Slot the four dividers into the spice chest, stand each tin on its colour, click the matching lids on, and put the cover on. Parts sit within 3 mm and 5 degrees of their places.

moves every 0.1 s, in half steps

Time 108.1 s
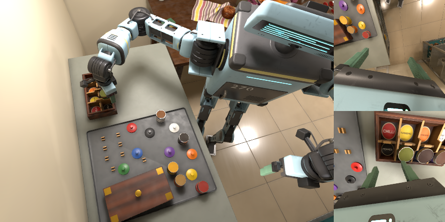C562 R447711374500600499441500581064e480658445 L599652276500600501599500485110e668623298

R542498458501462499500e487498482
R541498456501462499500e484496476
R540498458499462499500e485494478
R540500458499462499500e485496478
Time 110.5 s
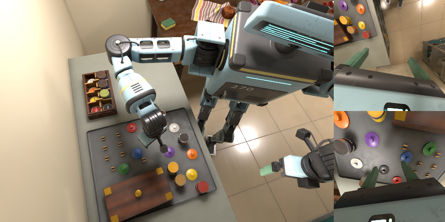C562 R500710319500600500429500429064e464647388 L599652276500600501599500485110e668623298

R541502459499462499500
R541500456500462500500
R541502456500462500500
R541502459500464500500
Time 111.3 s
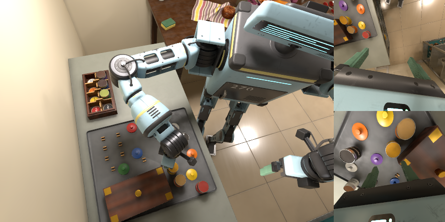C562 R518712300500600500474500404064e471644362 L599652276500600501599500485110e668623298

R540514461500490500500
R529520472
R515512484
hold
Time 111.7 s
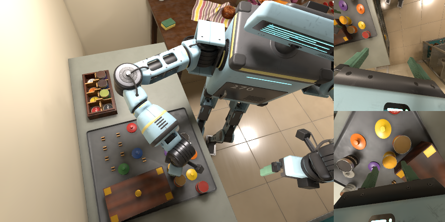C562 R523715294500600500476500403064e476645353 L599652276500600501599500485110e668623298

hold
hold
R497514500
R496528502
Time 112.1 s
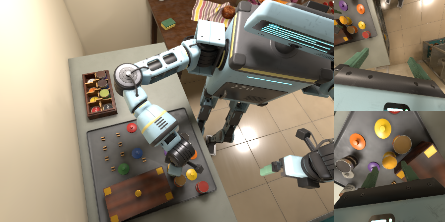C562 R523716295500600500476500403064e476645353 L599652276500600501599500485110e668623298

R496538502
R500538500
R500530500
R500516500500500500460
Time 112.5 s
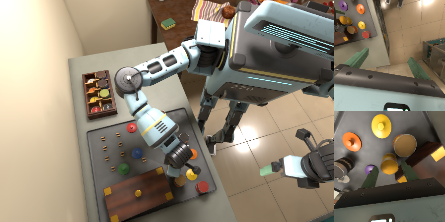C562 R522723295500600500476500403064e476648353 L599652276500600501599500485110e668623298

R500506500500500500460
R500504500500500500460
R500502500500500500460
R500502500500500500490
R500502500500500500490
R500502500499500499490
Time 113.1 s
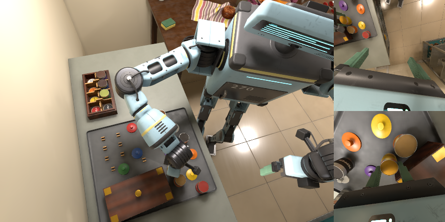C562 R522724295500600500476500403047e476649353 L599652276500600501599500485110e668623298

hold
hold
hold
R500472500
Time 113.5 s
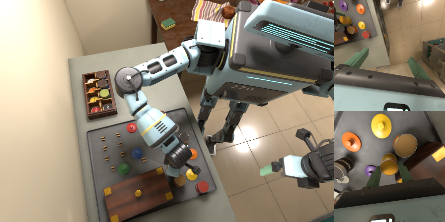C562 R522724295500600500476500403047e476649353 L599652276500600501599500485110e668623298

R500440500e496470507
R500414500
R496410504501500501500
R472426524501496501500
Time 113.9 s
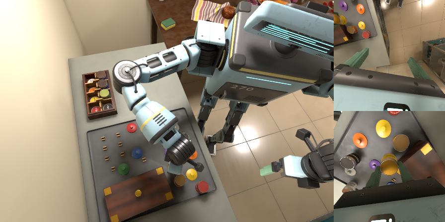C562 R522708295500600500476500403047e475642355 L599652276500600501599500485110e668623298

R443452546500490500500
R424476563500488500500
R417486571500488500500
R416496572501486501500
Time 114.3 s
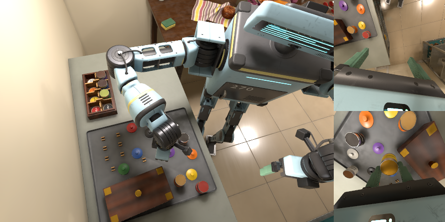C562 R507701307500600499484499401047e467643373 L598652276500600501599500485110e668623298

R415498571501486501500
R415500571500488500500
R413500572500486500500
R413500575501486501500
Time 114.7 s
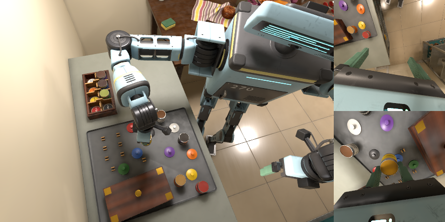C562 R489701323500600499495499400047e464647397 L599652276500600501599500485110e668623298

R415500574501486501500
R413498572500486500500e511524590
R415498571500486500500e514526582
R416500572501488501500e518528574
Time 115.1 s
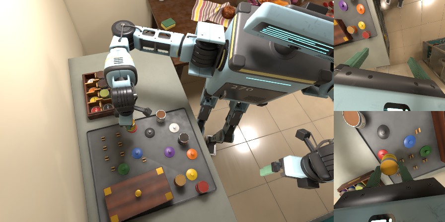C562 R471701339500600499505499400047e467652416 L599652276500600501599500485110e668624297

R413498572501488501500
R416502572501486501500
R415500571500486500500
R413500572500486500500e520510543
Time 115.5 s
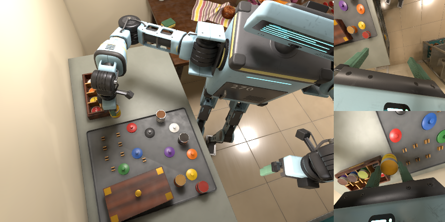C562 R452701355500600499515499401047e471656429 L599652276500600501599500485110e668623298

R415500574501486501500e518512536
R415500571501486501500e515510528
R416500569500486500500e509504517
R423506565500490500500e506502511
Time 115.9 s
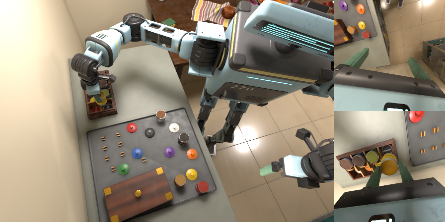C562 R434701371501600499525499403047e475658435 L599652276500600501599500485110e668623298

R431510559501494501500
R448514544
R466518528
R483512512
